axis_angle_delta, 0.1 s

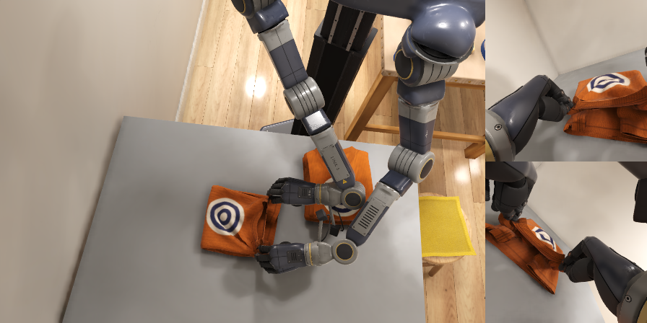R 396 37 835, 14 -60 -79, 42 -68 60, 0, tips 12 48 121, 21 43 123, 1 53 128, -12 47 122, -28 49 109. L 548 78 833, 14 -60 -79, -62 57 -55, 0, tips 11 -44 122, 21 -46 124, 2 -54 127, -12 -47 121, -28 -49 109. Base. Camera 710 122 1890, -33 -20 -92, -49 87 -1

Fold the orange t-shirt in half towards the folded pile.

right position: -0.1 0.3 -0.3; rotation: 0.62 0.78 0.02 0.5; thumb: 0.9 3.3 -2.2; index: -0.3 -1.8 -1.1; middle: 0.5 -1.8 -1.0; little: 0.0 0.0 0.0
left position: -0.1 0.4 -0.2; rotation: 0.99 0.15 0.00 1.1; thumb: 1.0 -3.8 -2.5; index: -0.3 2.1 -1.2; middle: 0.3 1.7 -0.9; ring: 0.0 -0.1 0.0; little: 0.0 0.0 0.0
base: 0.0 0.0 0.0
